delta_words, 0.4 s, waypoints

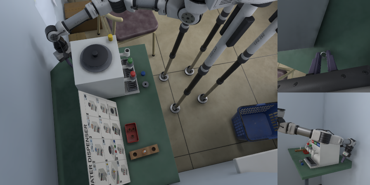R -329 1092 579, 24 94 -25, -72 1 -69, 17. Base. Camera 1121, 5 94 35, 100 -5 0

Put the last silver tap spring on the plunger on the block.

R up 148 near 1 tipaway 0 close 8 B500500500
